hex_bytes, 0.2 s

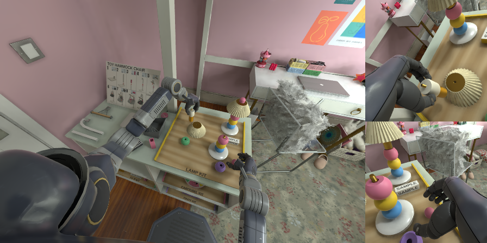R 257 588 272, -27 74 62, 87 -9 49, 58, tips 15 10 124, 21 84 125, 4 84 125, -12 84 122, -27 86 109. L 57 521 533, 1 100 0, -79 0 -61, 27, tips 15 -26 124, 23 -69 125, 6 -68 125, -10 -41 58, -21 -41 53. Base. Camera 677, 1 75 66, 100 -1 0

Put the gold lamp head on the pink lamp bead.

80080080080080080063D80080080080080080080080080080080080080080080099D7E073D80B7EF9C8DE18008008008008008008008008007F47F77FC7FC7F57EA800800800
